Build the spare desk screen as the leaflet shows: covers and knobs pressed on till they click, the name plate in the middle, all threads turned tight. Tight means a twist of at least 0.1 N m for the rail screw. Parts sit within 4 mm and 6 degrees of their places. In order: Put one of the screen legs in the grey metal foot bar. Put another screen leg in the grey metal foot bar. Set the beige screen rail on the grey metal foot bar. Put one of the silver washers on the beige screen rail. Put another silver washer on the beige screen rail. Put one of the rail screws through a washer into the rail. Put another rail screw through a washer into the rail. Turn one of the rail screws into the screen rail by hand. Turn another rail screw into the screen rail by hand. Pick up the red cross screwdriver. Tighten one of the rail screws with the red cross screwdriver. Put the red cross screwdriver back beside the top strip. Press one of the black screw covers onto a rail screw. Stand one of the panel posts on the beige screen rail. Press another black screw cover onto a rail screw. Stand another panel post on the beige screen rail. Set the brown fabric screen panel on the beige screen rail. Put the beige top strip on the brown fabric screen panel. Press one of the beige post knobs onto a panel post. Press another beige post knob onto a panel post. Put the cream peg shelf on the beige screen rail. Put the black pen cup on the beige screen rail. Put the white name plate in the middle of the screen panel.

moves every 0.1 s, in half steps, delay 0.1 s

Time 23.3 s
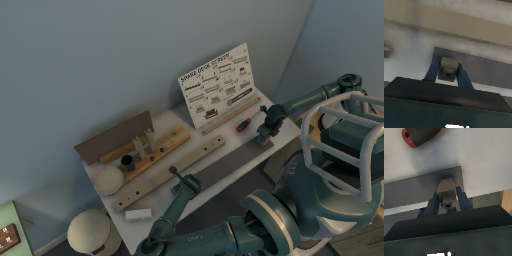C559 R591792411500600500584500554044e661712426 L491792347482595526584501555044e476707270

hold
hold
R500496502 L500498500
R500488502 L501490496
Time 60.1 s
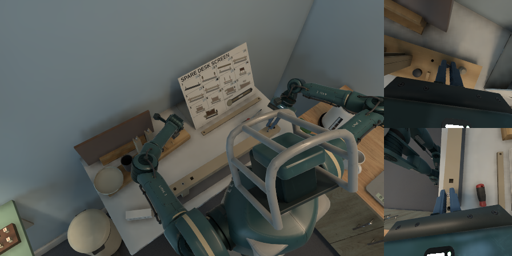C559 R591764409461582458426500567010e663694383 L470795415475594524570501571010e462712337

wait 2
L500488500
L500476500
L500466500
L501462494500498500500
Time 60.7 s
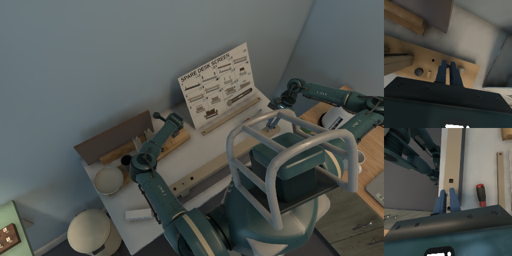C559 R591764409461582458426500567010e663694383 L470791415475594524570501571010e461709337

L506462473500490500500
L514468446500480500500
L521472425500472500500
L526470412498466500500
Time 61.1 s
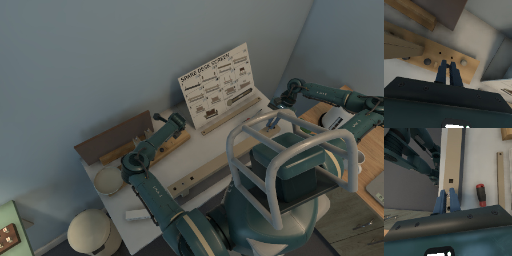C559 R591764409461582458426500567010e663694383 L472784407472594522563500578010e456704334

L527466406498464500500
L527462408498462500500
L527460410498462500500
L527458408498464500500
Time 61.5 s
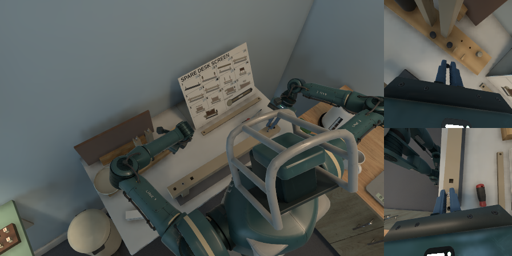C559 R591764409461582458426500567010e663694383 L478776387468594514540500592010e449698328

L527458410500464500500
L527462410500462500500
L529470406498462500500e487480485
L530478404498464500500e491486488
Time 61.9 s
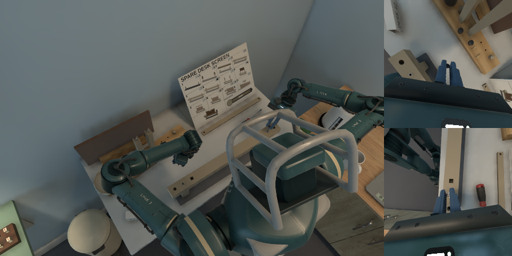C559 R591764409461582458426500567010e663694384 L484767365465594505510499599010e444693323

L529488408498466500500e494502490
L528496414498468500500
L519500435498476500500
L511502459498484500500
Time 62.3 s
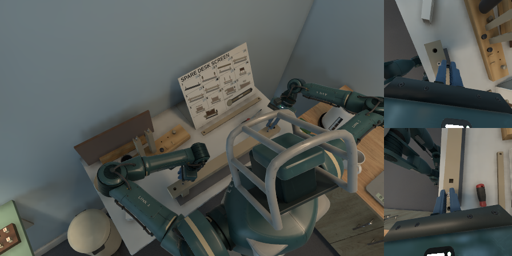C559 R591764409461582458426500567010e663695383 L490765348465594497488499599010e442694321

L506502481
L503500495
hold
hold
R500506500 L500504500
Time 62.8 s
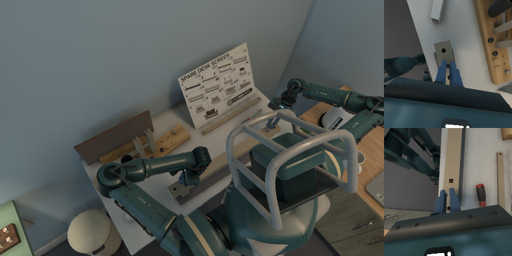C559 R591764409461582458426500567010e663695383 L491765345466594495485500599010e442694321

R500512498502500502500 L500510500498500500500
R500514498503500503500 L500512502
R500512500503500503500 L500510502498500500500
R498510500 L500510500
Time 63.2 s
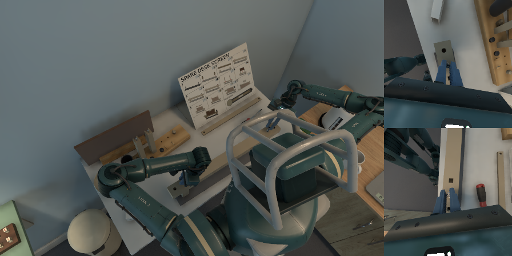C559 R591766409460582459426498567010e663695383 L491767346466594494485501599010e443695321

R498510500 L500510500
R500510500 L500510500
R500510500 L500510500
R500512500
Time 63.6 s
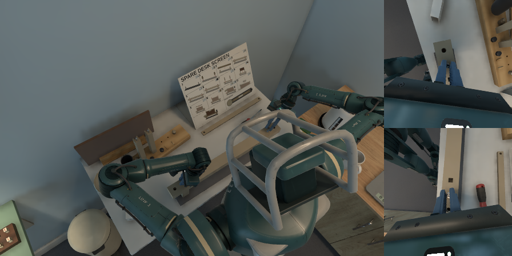C559 R590768409460582459426497567010e663695383 L491769345466594494485501599010e443696321

hold
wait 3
L502500502
hold
hold
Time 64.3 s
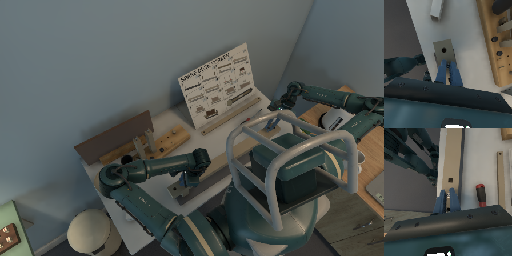C559 R590768409459582459426497567010e663695384 L491770345466594494485501599010e443697321

hold
R502502500
R502494500
R500486500
R498480498
R500486498
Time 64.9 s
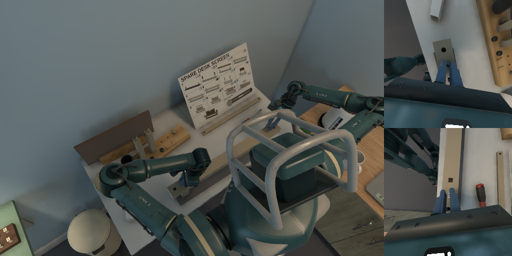C559 R590766409460582460426497567010e663694383 L491770346466594494485501599010e443697321

hold
R500500502 L500500502
hold
hold
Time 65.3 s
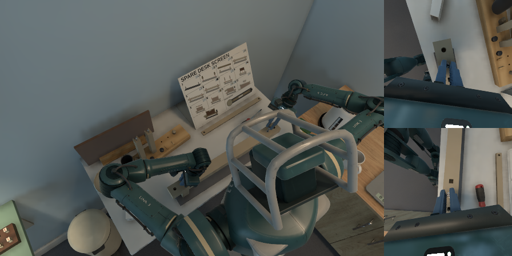C559 R590765409460582460426497567010e663694383 L491770346466594494485501599010e443697321

hold
R500504500500500502500
R500510500
R500512500497500503500
R500512500
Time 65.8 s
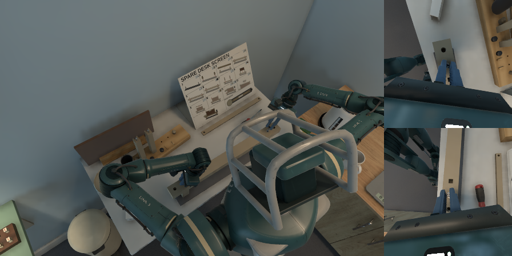C559 R590766409459582459426496567010e663694383 L491770346466594494485501599010e443697321

R500510500
R500510500
R500510500
R500510500
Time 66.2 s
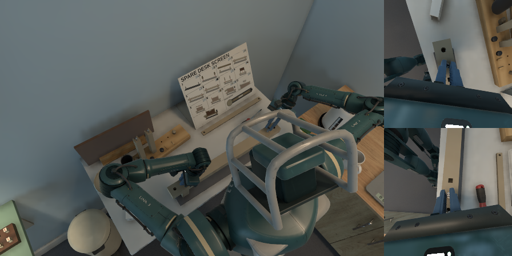C559 R590768409458581458426496567010e663695384 L491770346466594494485501599010e443697321

hold
hold
R500502500
R500494500
R500486500
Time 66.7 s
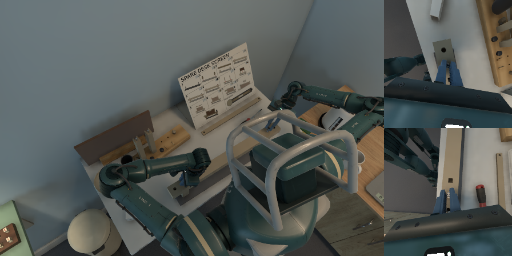C559 R590768409458581458426496567010e663695383 L491770346466594494485501599010e443697321

R500480498
R500486498
hold
hold
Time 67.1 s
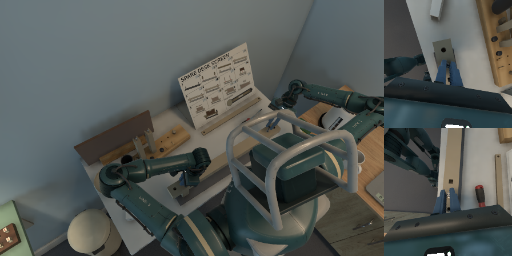C559 R590765409458581459426496567010e663694383 L491770346466594494485501599010e443697321

hold
R500504500
R500510502
R502512502
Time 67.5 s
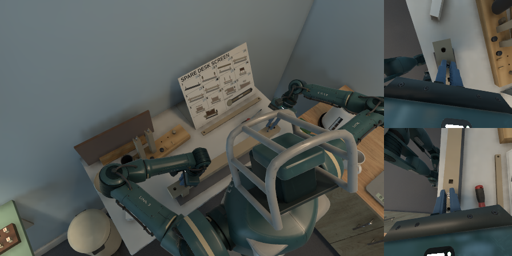C559 R590766409458581459426496567010e663694383 L491770346466594494485501599010e443697321

R502510500
R500510498
R500510500
R500510500
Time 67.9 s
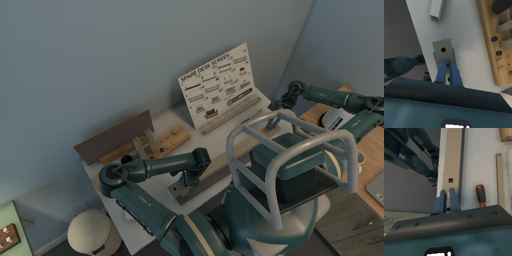C559 R591768409458581458426496567010e663695383 L491770346466594494485501599010e443697321

R500510500
R500510500502500500500
hold
hold
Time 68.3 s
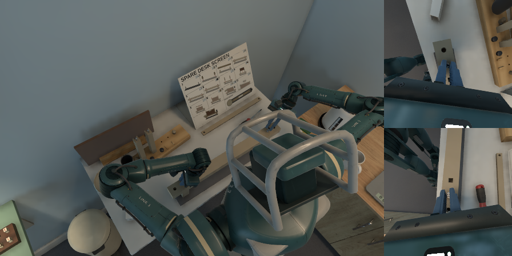C559 R591768409458581459426495567010e663695383 L491770346466594494485501599010e443697321

R500502500
R500494500
R500486500
R500480500
R498486500
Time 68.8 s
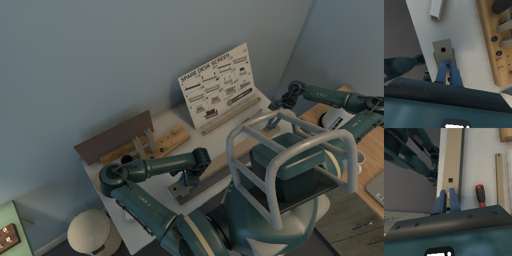C559 R591766409458581459426495567010e663694383 L491770346466594494485501599010e443697321

hold
hold
hold
R500504500
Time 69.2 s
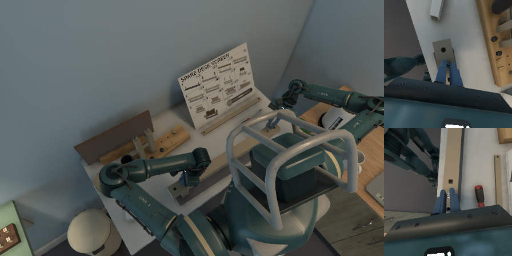C559 R590765409458581459426495567010e663694383 L491770346466594494485501599010e443697321

R500508500
R500512500
R500512500
R500510500
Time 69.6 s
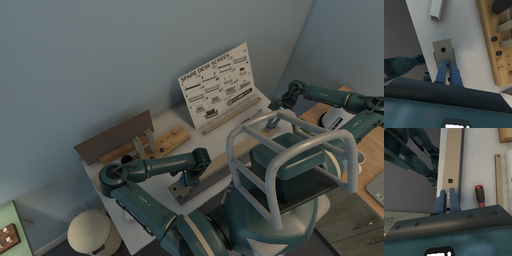C559 R590767409458581459426495567010e663694383 L491770346466594494485501599010e443697321

R500510500
R500510500
R500510502
hold
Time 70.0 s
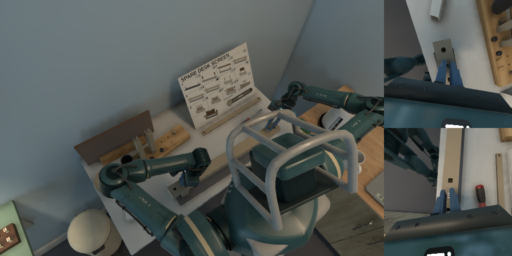C559 R590768409458581459426495567010e663695384 L491770346466594494485501599010e443697321

hold
R500502500
R500494500
R502484500
R502480498
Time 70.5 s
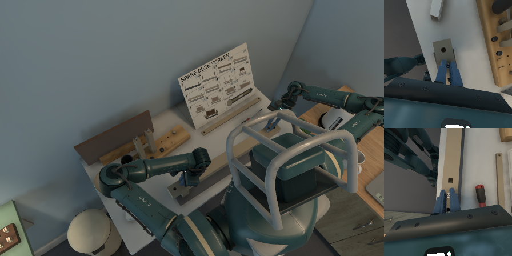C559 R590767409458581459426496567010e663694383 L491770346466594494485501599010e443697321

R500486498
hold
hold
hold
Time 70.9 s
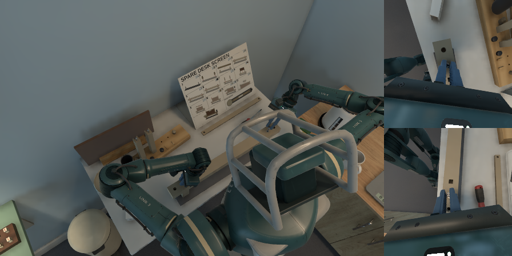C559 R591765409458581459426495567010e664693382 L491770346466594494485501599010e443697321

R500504500
R500510500
R500512500
R498512500
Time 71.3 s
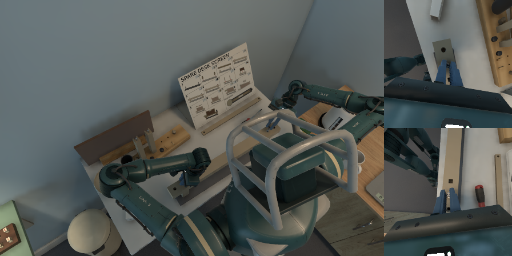C559 R591766409458581459426495567010e663694383 L491770346466594494485501599010e443697321

R498510500
R500510500
R500510500
R500510500
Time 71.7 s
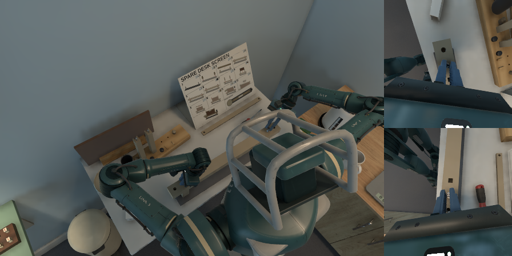C559 R590768409458581459426495567010e663695383 L491770346466594494485501599010e443697321

hold
hold
R500502500
R500494500
R500486500
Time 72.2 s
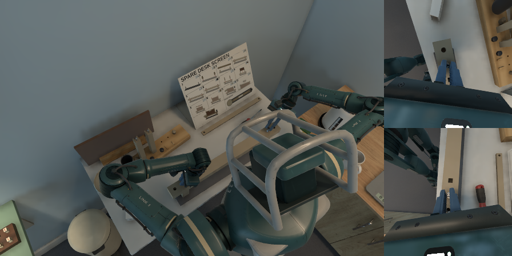C559 R590767409458581459426496567010e663695383 L491770346466594494485501599010e443697321

R500480500
R500486500
hold
hold
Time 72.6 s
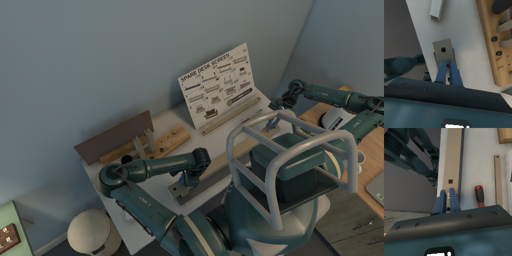C559 R590765409458581459426495567010e663694383 L491770346466594494485501599010e443697321

R502504500500500502500
R502508500
R502512500502500502500
R500512500
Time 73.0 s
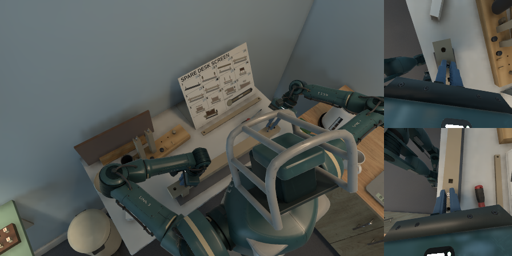C559 R591766409457580459426494567010e663694383 L491770346466594494485501599010e443697321

R500510500
R500510498
R500510498
R500508500
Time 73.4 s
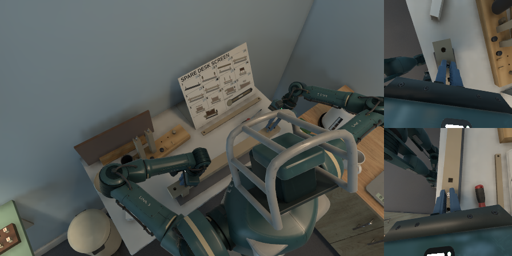C559 R591768409457580459426494567010e663694383 L491770346466594494485501599010e443697321

R500506500
hold
hold
hold
R500508502 L500508500
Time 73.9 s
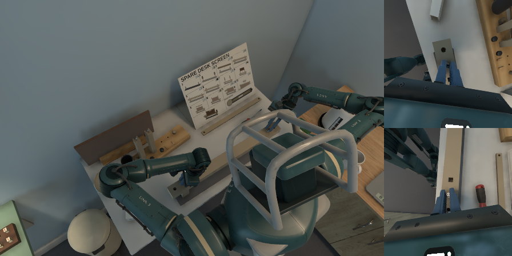C559 R591769409457581459426494567010e663694383 L491770346466594494485501599010e443697321

R500516502 L500516498
R500518502 L500518498
R500514500 L500514500
R500510500 L500510500
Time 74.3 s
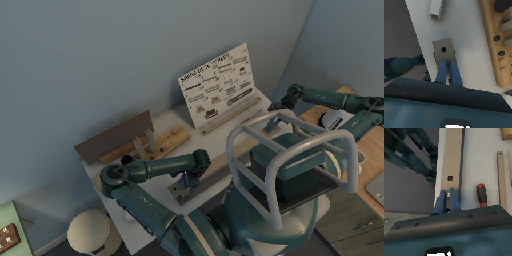C559 R591772409457581459426494567010e663696384 L491773346466594494485501599010e443699322

R500508500 L500508500
L500506500
hold
hold
R500500502 L500500502
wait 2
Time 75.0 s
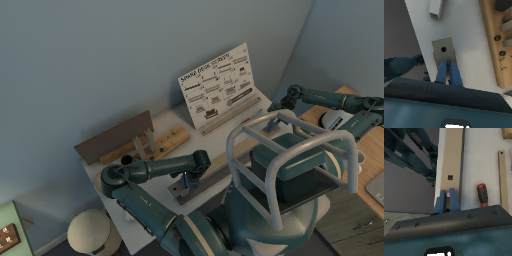C559 R591773409457580459426494567010e662696384 L491774346466594494485501599010e443699322

hold
R500500502500500500511 L500500502500500500510
hold
L500500500
hold
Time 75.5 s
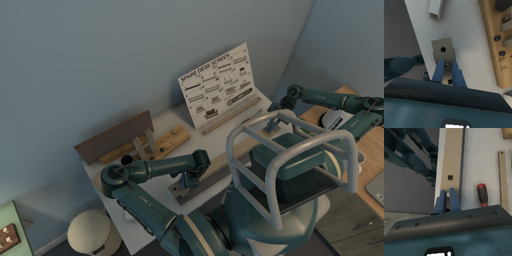C559 R591773409457580459426494567010e662696384 L491773346466594494485501599020e443699322

hold
hold
hold
hold
R500502498500500498500 L500502500500500498500
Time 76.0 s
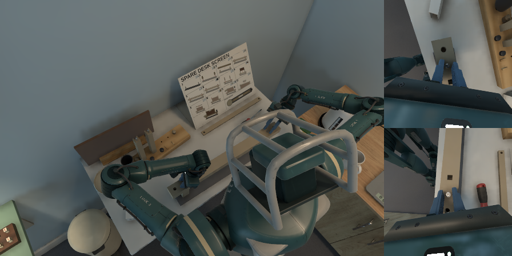C559 R591773409457580459426494567021e662696384 L491773346466594494485501599020e443699322

R500504500505500495500 L500502500501500494500
R500504500510500490500 L502502498503500486500
R500502500516502483500 L502502498505500477500
R502500502522502476500 L504502501507500469500
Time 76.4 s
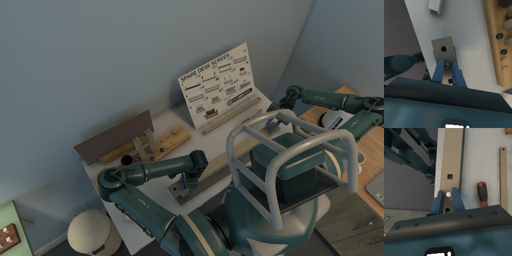C559 R591774409463586465426495567021e663695384 L491774346475597496485501599020e440700316

R502500502527500473500 L504502501506500466500
R503502503527500473500 L504502501505500470500
R503502503525502473500 L504502501503500478500
R503504503525502473500 L502502500503500486480
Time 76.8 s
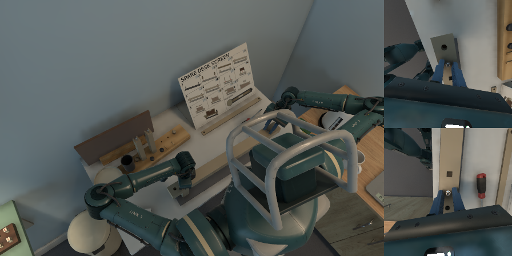C559 R591774410482597483426498567021e663695384 L492774346496600499485500599020e434702305

R502504502525500473500
R502502502522500476500
R502502502516502483500
R502502500510502490500
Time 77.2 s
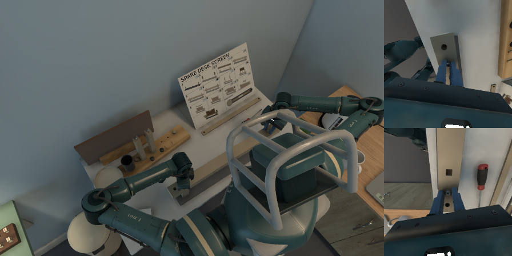C559 R592774410497600497426500567021e661699386 L492775346499600500485500599010e433702303

R500500500
hold
hold
R500500500500498500479
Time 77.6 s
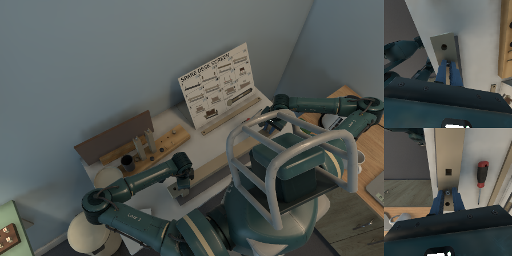C559 R592774411500600501426500567021e660700387 L492775346499600500485500599010e433702303

hold
hold
hold
R500500500500514502500
